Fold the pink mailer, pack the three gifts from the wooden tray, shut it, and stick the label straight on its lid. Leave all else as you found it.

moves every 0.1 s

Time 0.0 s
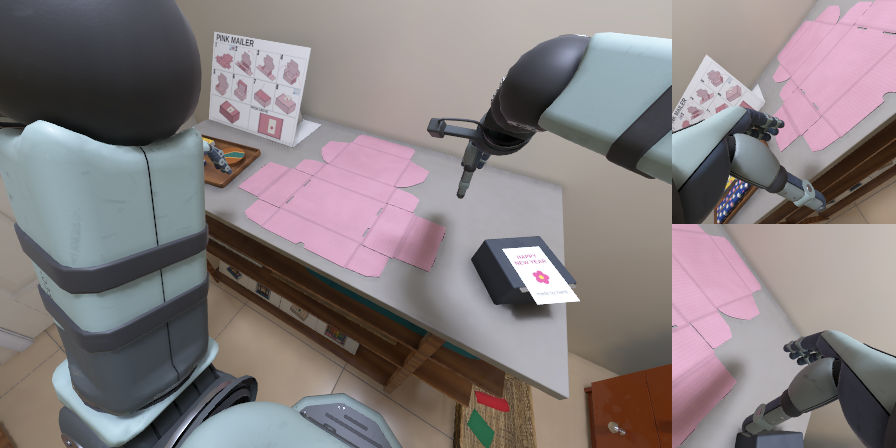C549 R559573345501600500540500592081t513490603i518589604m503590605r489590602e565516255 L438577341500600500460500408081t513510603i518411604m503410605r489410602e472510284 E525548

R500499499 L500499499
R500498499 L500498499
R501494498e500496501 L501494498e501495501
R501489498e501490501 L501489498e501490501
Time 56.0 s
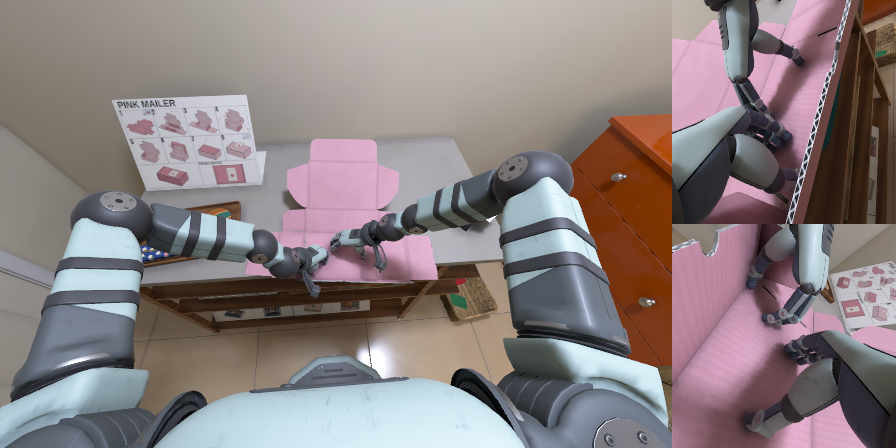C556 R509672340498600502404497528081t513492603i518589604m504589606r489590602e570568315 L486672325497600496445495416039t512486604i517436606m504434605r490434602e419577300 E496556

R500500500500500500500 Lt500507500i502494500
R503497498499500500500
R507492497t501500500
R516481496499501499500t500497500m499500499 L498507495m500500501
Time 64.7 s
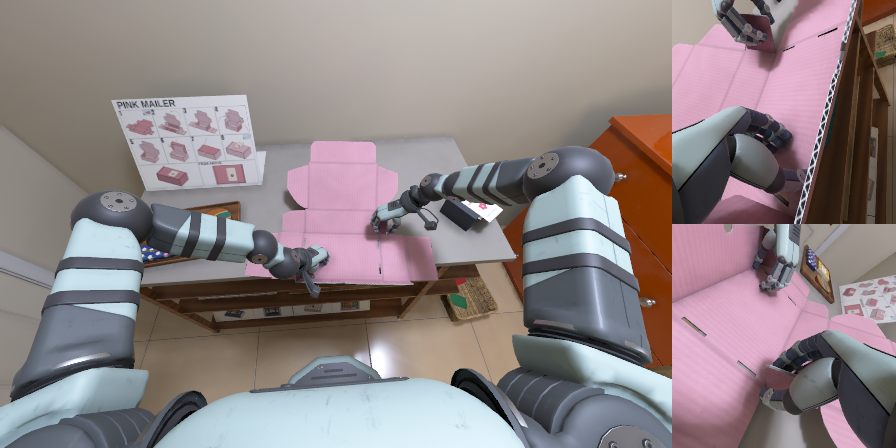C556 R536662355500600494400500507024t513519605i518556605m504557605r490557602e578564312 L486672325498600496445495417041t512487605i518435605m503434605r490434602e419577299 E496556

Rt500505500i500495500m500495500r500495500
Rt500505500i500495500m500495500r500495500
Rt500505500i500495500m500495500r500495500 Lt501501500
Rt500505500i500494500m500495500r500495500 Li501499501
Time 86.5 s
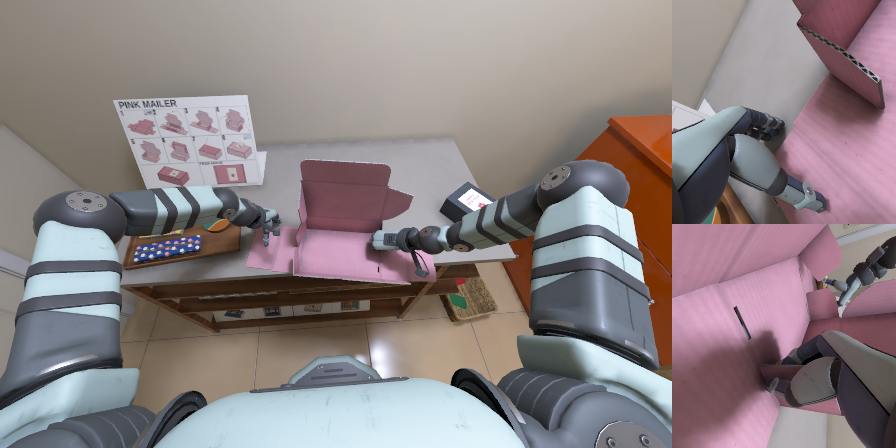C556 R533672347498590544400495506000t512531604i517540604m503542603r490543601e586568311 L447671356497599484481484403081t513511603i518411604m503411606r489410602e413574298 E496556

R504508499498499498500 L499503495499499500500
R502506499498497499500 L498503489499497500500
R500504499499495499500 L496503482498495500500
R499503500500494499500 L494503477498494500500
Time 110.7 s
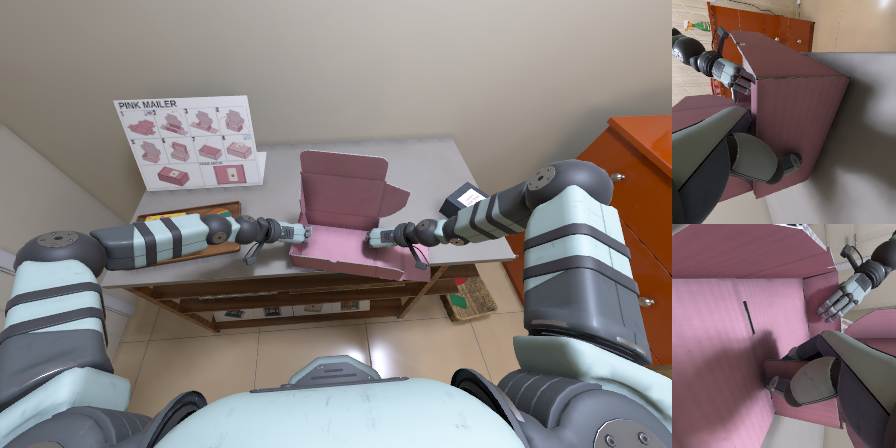C556 R530672350491589544401494491000t514531604i518541604m503541603r490540601e582569313 L469666350503582557400498509009t514467602i518446605m504446605r490440601e401586288 E496556

L500499501t502480490i499516494m500508497r500503500
L501498501t502480490i499513495m500507498
L501498501i499514495r500502500
L501498501t502479489i499515494m500508497r500503500
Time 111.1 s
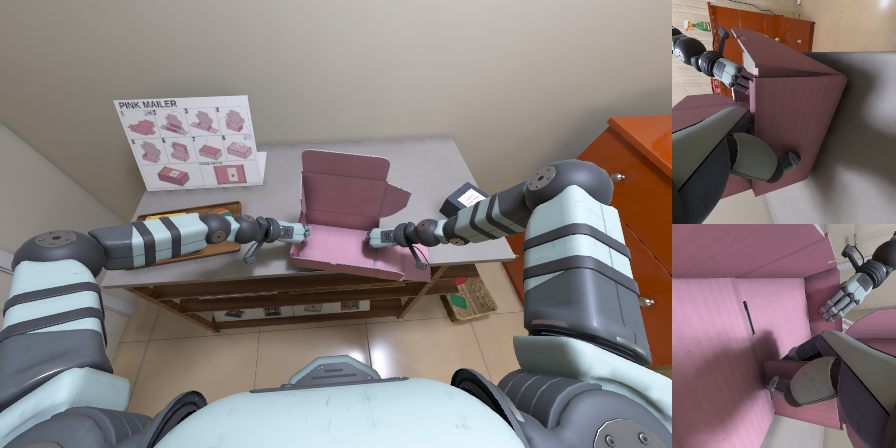C556 R530672350491589544401494491000t514531604i518541604m503540603r490540601e582569313 L469665350503582557400498509004t514465602i517449604m503448605r490442601e401585288 E496556

L501497501t503477488i500516494m500509497
L501497501t503476486i500517493r500503500
Lt503475486i500518493m501510496r500503500
Lt504474485i500519492m501511495r500503500
Lt504473484i501520492r500503499
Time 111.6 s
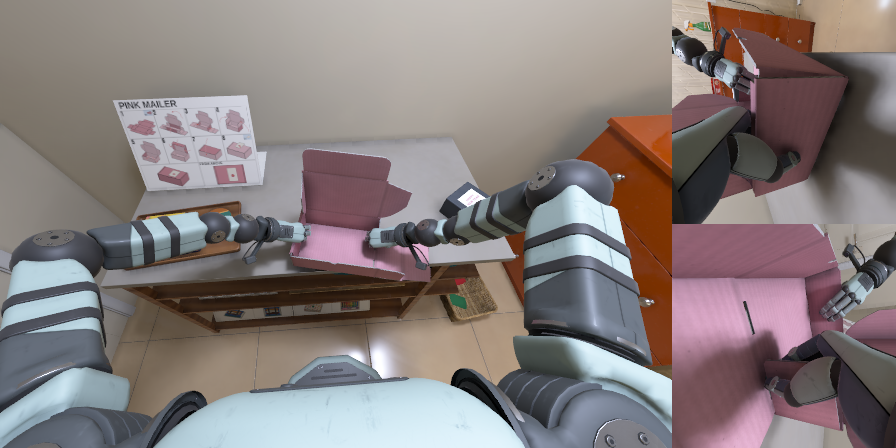C556 R530672350491589544401494491000t514531604i518541604m503540603r490540601e582569312 L469664350503582557400498509004t514465602i518449605m504448605r490446601e400585288 E496556

Lt504471483i501520491m500512495r500503499
hold
hold
Lt504472484m501511495r500502500
L501501501t504476487i503517493m501510496r500501500
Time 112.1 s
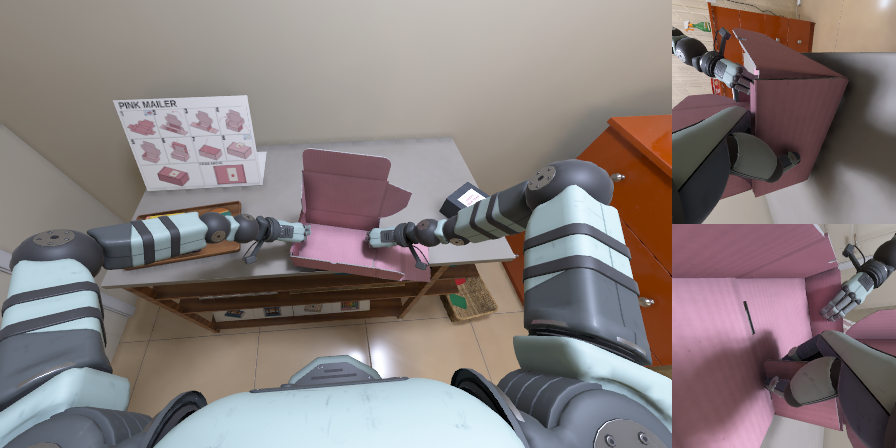C556 R530672350491589544401494491000t514531604i518541604m503540603r490540601e582569312 L470664350503582557400498509004t513465603i514450605m503449605r490447601e401585288 E496556

L501504501t503478489i503516494m501509496
L500506500t503480490i502514495m500508497r500501500
L500508500t502481491i499513496
L501509500i499512495m500507497
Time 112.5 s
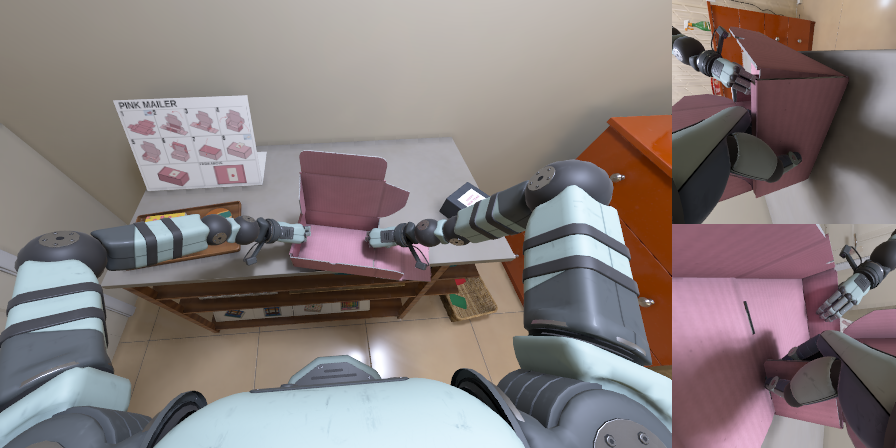C556 R530672350491589544401494491000t514531604i518541604m503540603r490540601e582569313 L469666350503582557400498509004t513466603i518450605m503449605r490448601e401586288 E496556

L501509500t501484493i500510496m501506497
L501511500t502482492i500511496
L501512500t502482492i500510496
L500513500t502482492r500501500
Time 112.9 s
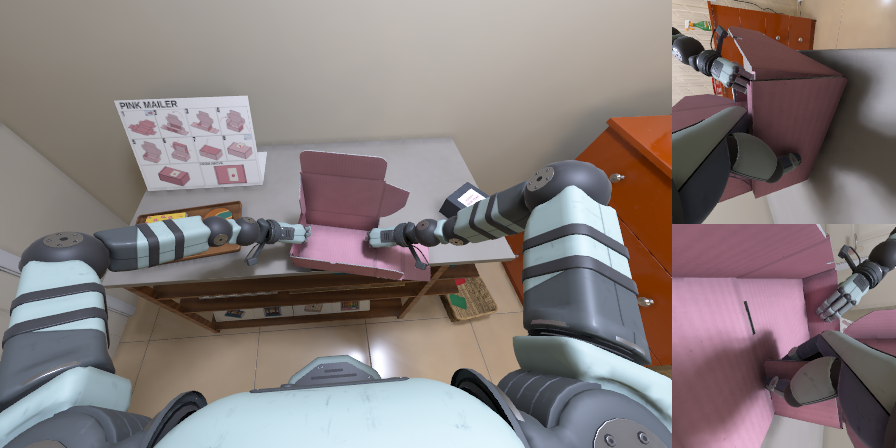C556 R530672350491589545401494491000t514531604i518541604m503540603r490540601e582570313 L470667351504581558400499509004t512467603i518451605m504450604r490448601e401587289 E496556

L500514500
L500514500i499511496m500506498
L500513500
L500513500
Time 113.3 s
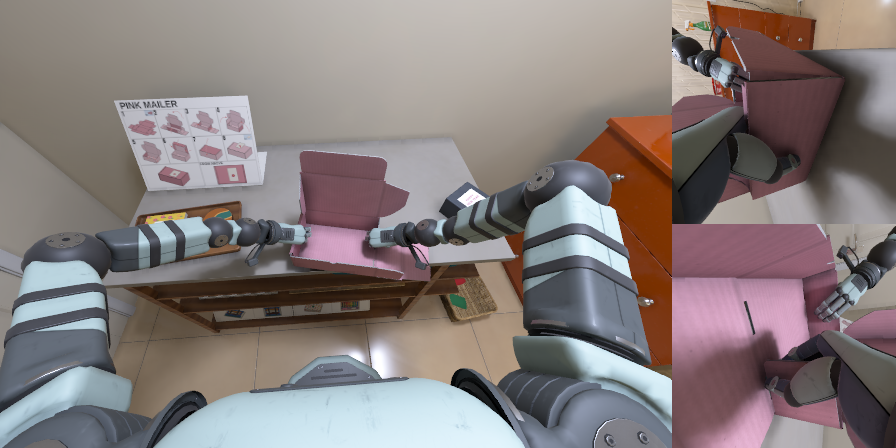C556 R530672351491589545401494491000t514531604i518541604m503540603r490540601e582570313 L470668351504581558400499509004t511467603i517451605m504450604r489449601e402587289 E496556

R503515500 L500514500
hold
hold
hold
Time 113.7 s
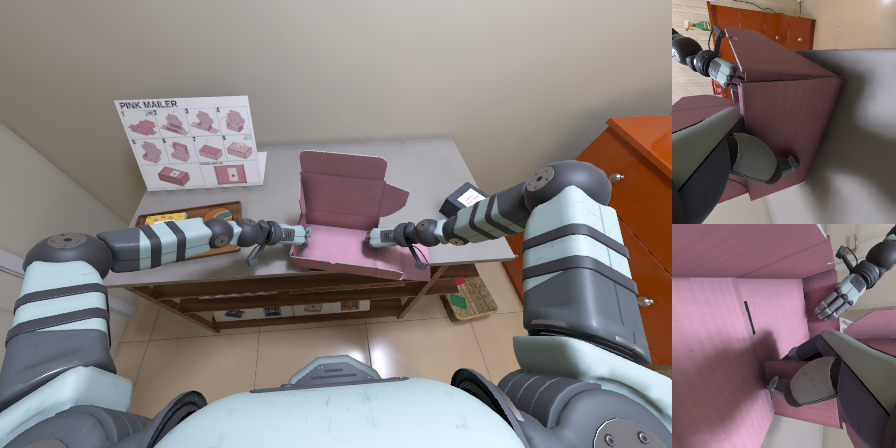C556 R530672351491589545401494491000t514531604i518541604m503540603r490540601e582570313 L470668351504581559400499509004t510468603i517451605m504450604r489449601e402588289 E496556

R500500501500500499500t501516494i499492497m500498499 L500512500
R500499500t500503499i500499499m500499500 L500513500
R498499500t500499500i500499499m500500499 L499513500
Rt500498500i500499499m500500499r500501500 L499512499
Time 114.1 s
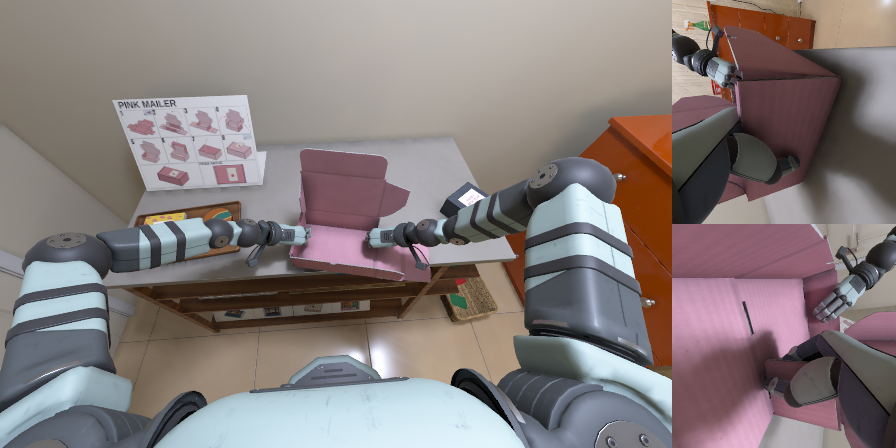C556 R530671349492589545400495491000t514530604i518544605m503542603r490540601e582568312 L470669350504581558400499509004t510468603i517452604m504451604r490449601e402587288 E496556

Rt500499500m500501500r500502500
Rt500499500i500500499m500501500
Rt500497499i500504499m500504500r500505500
R500500500t500492500i500511500m500511501r500510501 L499513499
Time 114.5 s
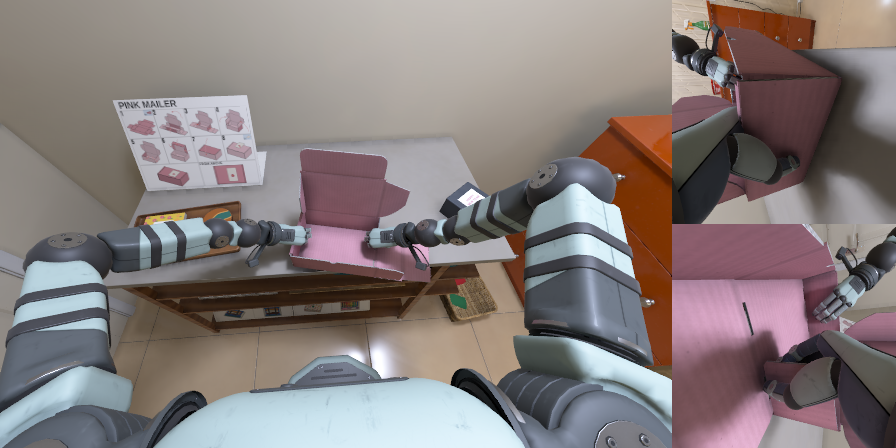C556 R530671349492589545401495491004t514527604i518545604m503544603r490544601e582568312 L470669350504581558400499509004t510468603i517452604m504451604r490449601e402587288 E496556

R500495498t500488500i500515501m500514502r500514501
R501487497500500501500t499488501i500515502m500515502r500516501
R502476494t499489501i500513501m500514501
R502468491t499494500m500510500r500511500
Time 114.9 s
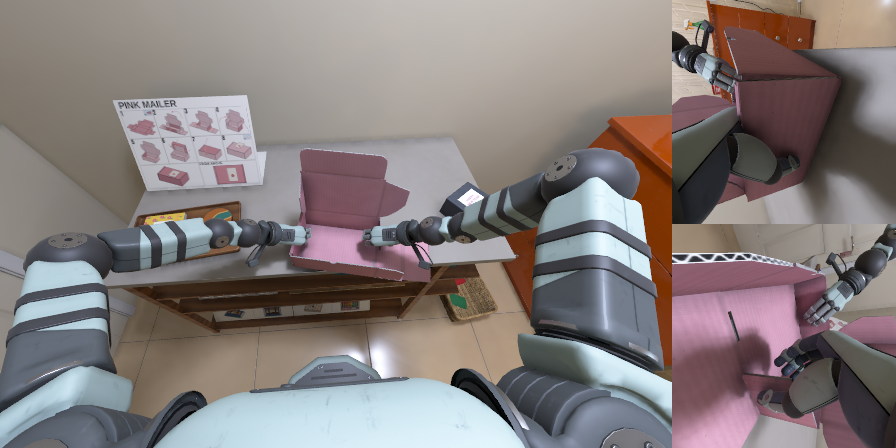C556 R530664347491589545401495491035t513514605i518562605m503562605r490560602e584563311 L470669350504582558400499509004t509468603i517452604m504451604r490449601e402588288 E496556

R500464487499501501500t500498500
R496465484497502502500
R487474478494505504500
R478485474491507507500
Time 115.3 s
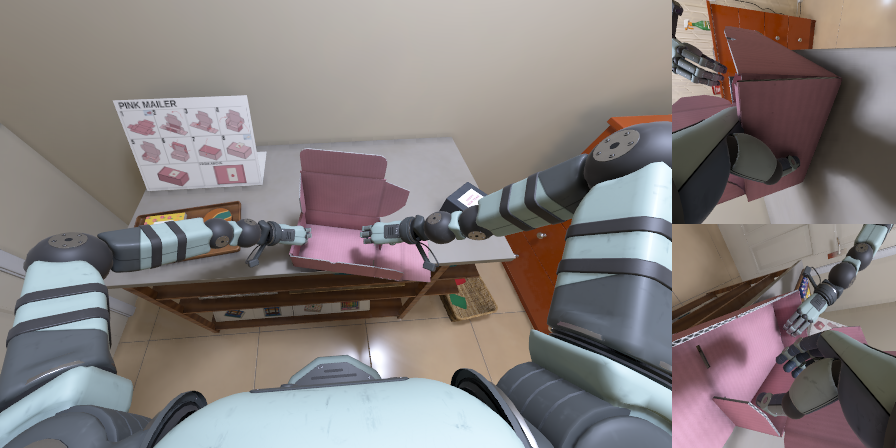C556 R527652339490591540401490496039t513513604i518565605m503565605r490566602e586551306 L470669350504581558400499509004t509468603i517452604m504451604r490449601e402588288 E496556

R473492470489509508500
R472493471488510509500
R472494470488510509500
R473494470489509509500
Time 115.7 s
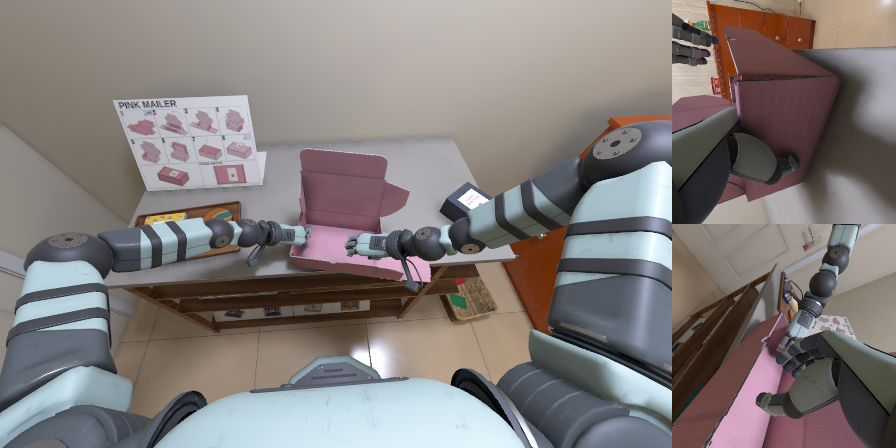C556 R515649325483595527403479513039t513513604i518565605m503565605r490566602e586551307 L470669350504582558400499509004t509468603i517452604m504451604r490449601e402588288 E496556

R473494470489509509500e499510504
R473495471489509509500
R473497472489509509500
R473503474490509508500
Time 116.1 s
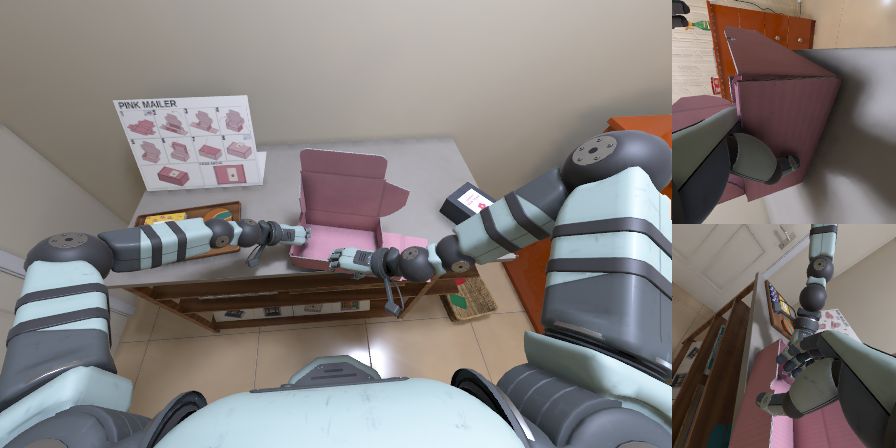C556 R504647312474595515409471529039t513513604i518565605m503565605r490566602e584555309 L470669350504582558400499509004t509468603i517452604m504451604r490449601e402588288 E496556

R475517484493506505500
R479529495
R483533504
R488528509500500501500
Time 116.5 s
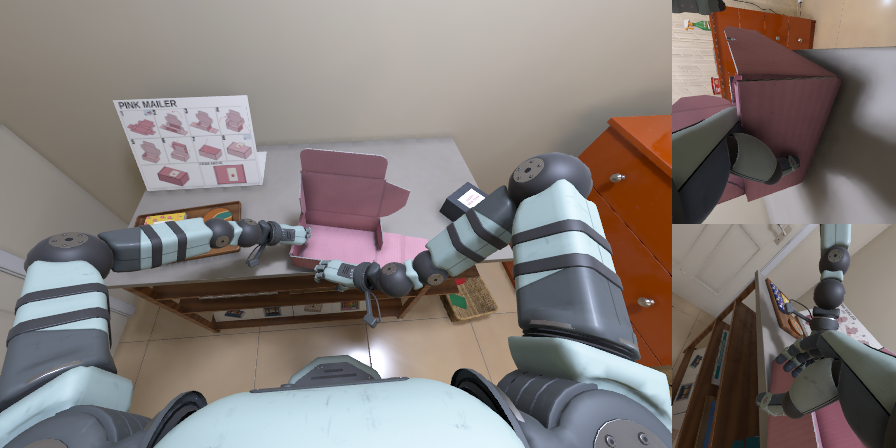C556 R496657310472595511411470534039t513513604i518565605m503565605r490566602e576568314 L470669350504582558400499509004t509468603i517452604m504451604r490449601e402588288 E496556

R494517511
R499508511
R501501509
R501500506
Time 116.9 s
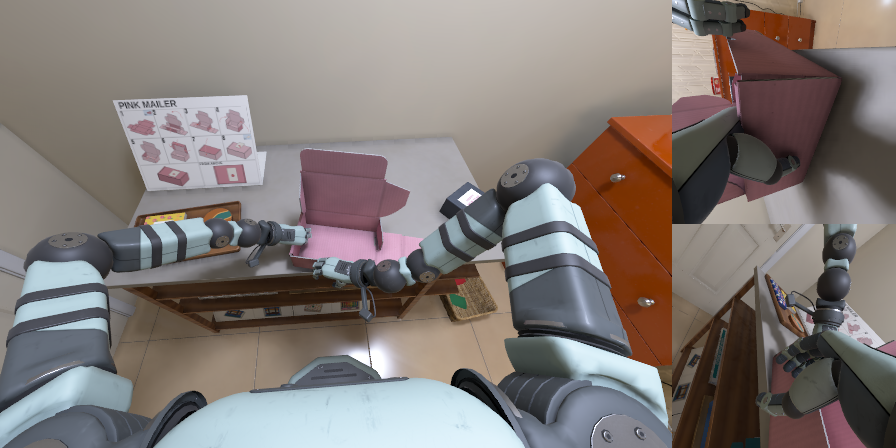C556 R494661314471595511411469534039t513513604i518565605m503565605r490566602e574571315 L470669350504582558400499509004t509468603i517452604m504451604r490449601e402588288 E496556

R501499504
R501499505
R502498505
R502498504
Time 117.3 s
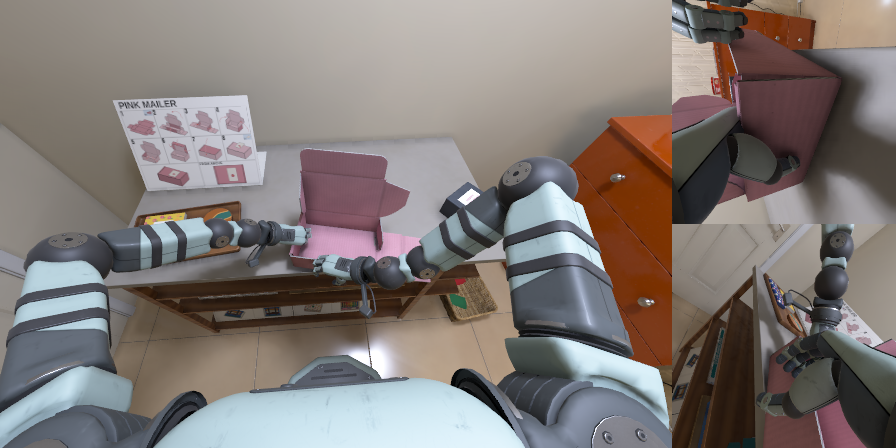C556 R494660315471595511411469534039t513513604i518565605m503565605r490566602e574570315 L470669350504582558400499509004t509468603i517452604m504451604r490449601e402588288 E496556

R501499503
hold
hold
R501501500
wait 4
R501501501
hold
hold
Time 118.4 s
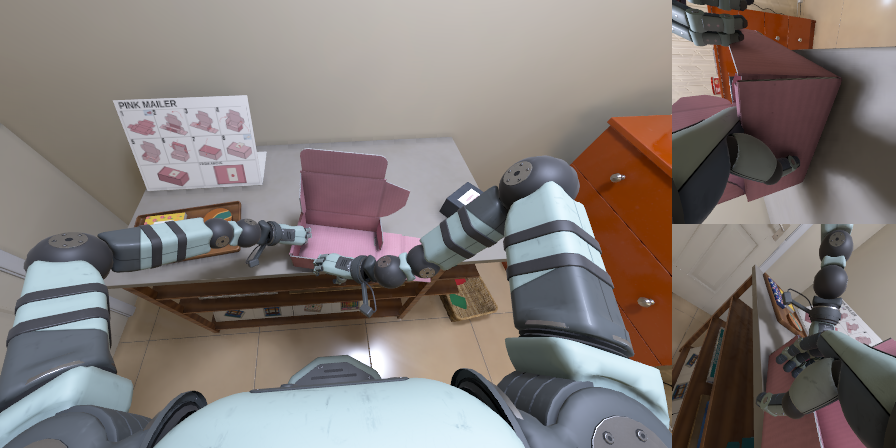C556 R494660316471595512411469534039t513513604i518565605m503565605r490566602e574570315 L470669350504582558400499509004t509468603i517452604m504451604r490449601e402588288 E496556

hold
R505496498t500497500i500503500m500503500r500503501 L500507500500499502500t503490497i500505498m500502499
R511490495t500493500i500507500m500507500r500508500 L500502501500498503500t500501500i500501500m500501500
R522483491t500490500i500510500m500510500r500510500 L501501501i500499500m500499500r500499500
R532478488500501499500t500488500i500511500m500511500r500511500 L500501500
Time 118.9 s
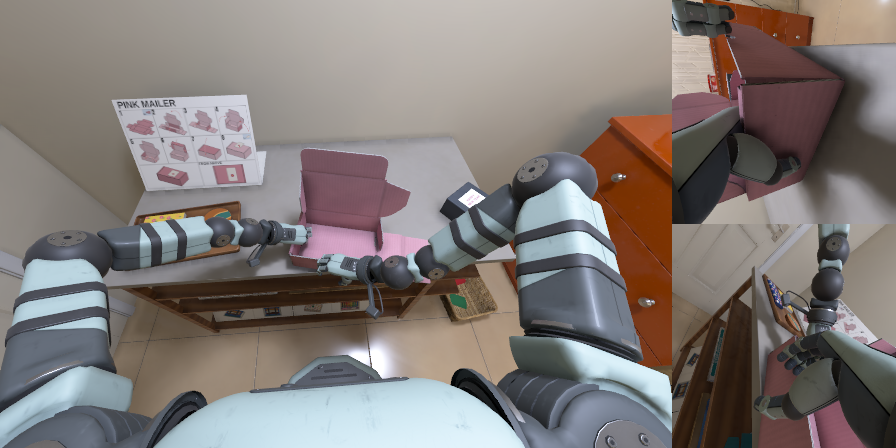C556 R499657313471595511411469534051t513508604i518571605m503571605r490573602e579566312 L470668349501582558400497507007t509470603i518451605m503450604r490449601e402587287 E496556

R541480489499502498500t500488500i500511500m501511500r500511500 Lt500500499i500499500m500499500r500498500
R546486492499502497500t500488499i499509500m501511500r500511500 Li500498500m500498500r500498500
R548490495499503497500t500489498i499509499m500512500r500510500 Lt500505500i500495500m500495500r500495500
R548492497498503497500t500492499i500507499m500508500r500507500e537482468 L500499498t502511501i500489500m500491500r500491501
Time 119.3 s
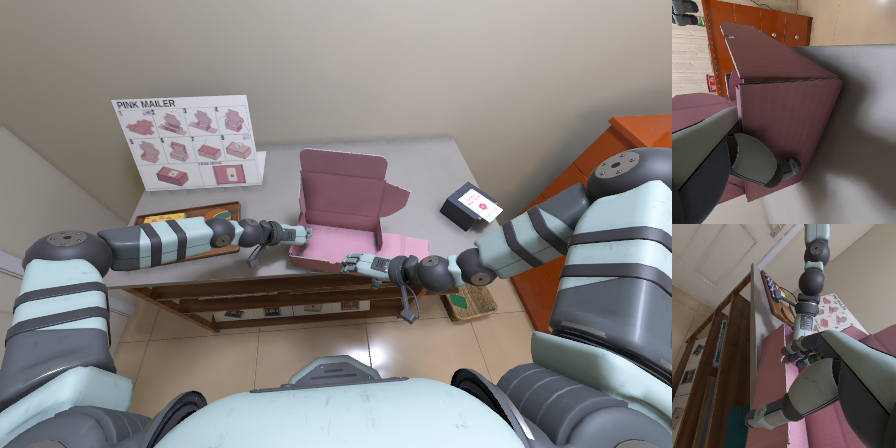C556 R517650311475596511411473537078t513494604i517584605m504585605r490586602e595557303 L470669349501582558400496507011t509472603i517449605m503448604r489446601e402587287 E496556

R548492498498503497500i500505499r500504500 L500495495t503515501i500487500m500488500r500489501
R549492499498503497500 L499488490i500489501m500489501r500489501
R548492501498503497500 L498476483r500493500
R547492505497503497500 L497467477500499500500r500498500
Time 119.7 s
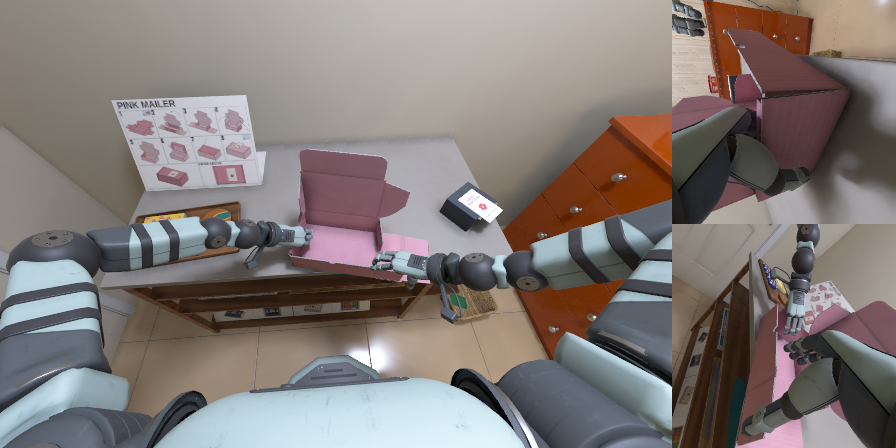C556 R537647311479597510412477542081t512489603i518589604m503589605r489590602e608549287 L470664345501582558400496507038t512486604i518435605m503435605r489434602e399583285 E496556

R542494518494503498500 L499467477498496499500i500499500e485483488
R536496530491504500500 L502473481495493499500e492488493
R533496539489504501500 L507482490492489498500
R530497540488504501500 L510491497490486497500
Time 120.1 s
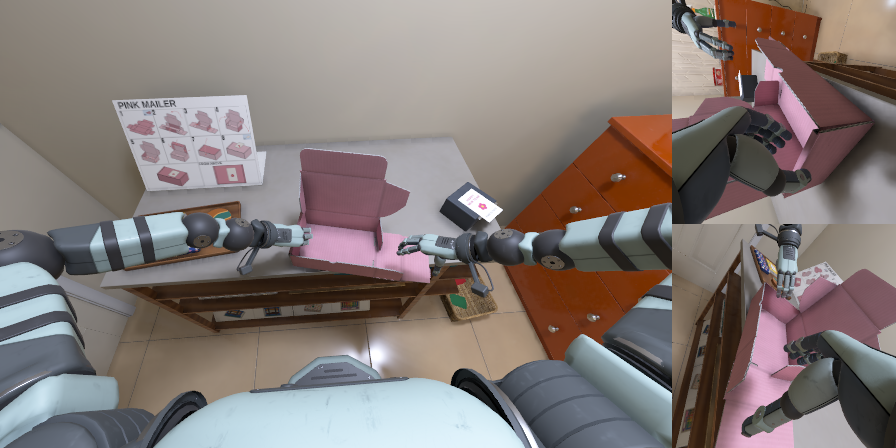C556 R553645322480598499415483549081t513489603i518589604m503589605r489590602e609544284 L471653338497585552400498497040t512487604i518435606m503434605r489434602e395577282 E496556

R528496538489504501500 L512495500488484497500
R523497531491504501500 L511496500488484497500
R517497522494503501500 L511495499489484497500
R510498513496502501500 L510496499489484497500
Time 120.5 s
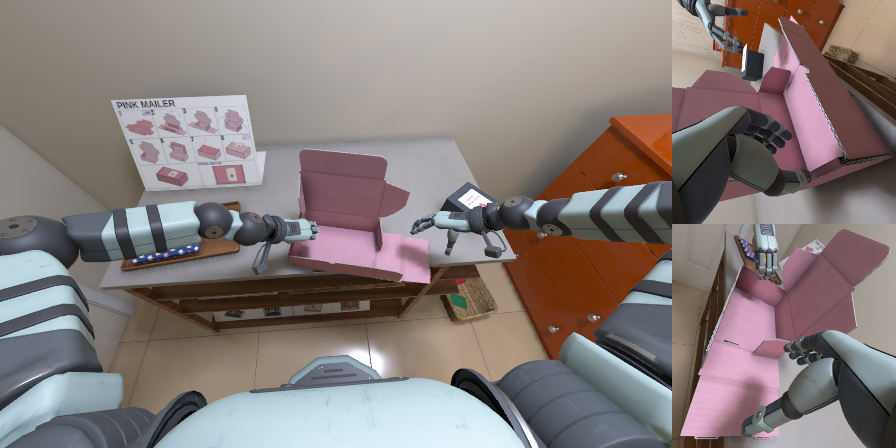C556 R563643335478597487417489555081t513489603i518589604m503589605r489590602e606546287 L475651338491593536403501475040t512487604i518435606m503434605r489434602e399575286 E496556

R504499506 L510496499488484497500
L510496500488484497500
L510496500488484497500e515499512
L510496500489484497500e515499511
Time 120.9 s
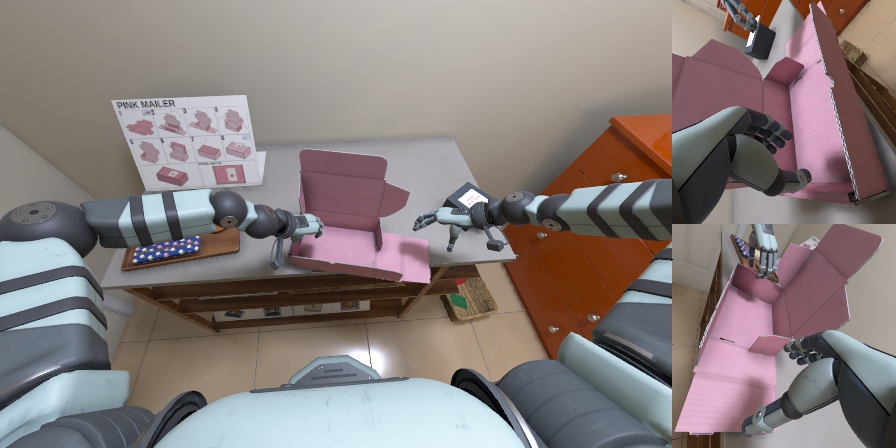C556 R564643337478596486418490556081t513489603i518589604m503589605r489590602e606547288 L479650338489598518412499453040t512487604i518435606m503434605r489434602e405573291 E496556

L510496499489484497500e515500511
L510497500489484498500
L511504501489485498500
L512511503490486497500
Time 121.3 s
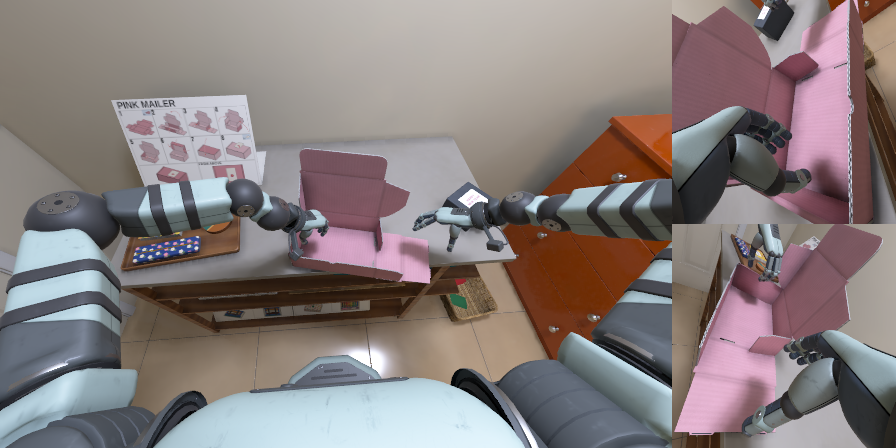C556 R564643337478596486418489556081t513489603i518589604m503589605r489590602e606547288 L484650338491600500424493435040t512487604i518435606m503434605r489434602e412573296 E496556

L512526505493490498500
L512538507
L511541507499499500500
L510537506e518527504
